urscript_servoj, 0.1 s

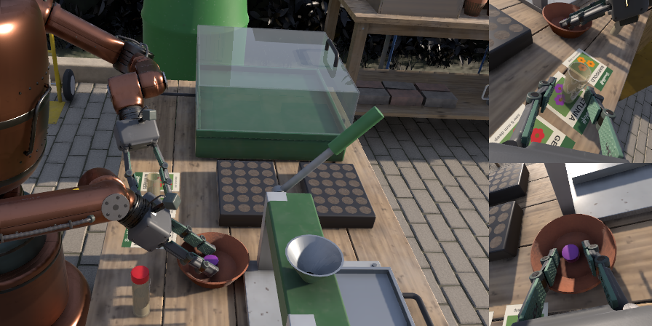R joints 10 81 -9 108 -121 43 28, 622 -447 30, 74 4 -67, 6 -100 0, 48. L joints 63 20 -56 102 -132 58 16, 500 -244 38, 30 -71 -64, -92 -39 0, 58. Torso joints 313. Camera 578 -1214 797, 11 82 -56, 99 -8 9
servoj([0.1695, 1.4163, -0.1484, 1.8870, -2.1107, 0.7451, 0.4916]) # right
rq_move(166) # right
servoj([1.1060, 0.3564, -0.9693, 1.7762, -2.3004, 1.0102, 0.2822]) # left
rq_move(148) # left
set_torso([0.313])

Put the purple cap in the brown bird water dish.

servoj([0.0511, 1.5282, -0.0333, 1.9587, -2.0375, 0.7263, 0.5328]) # right
servoj([1.1313, 0.4100, -0.9233, 1.8721, -2.2546, 1.0796, 0.3156]) # left
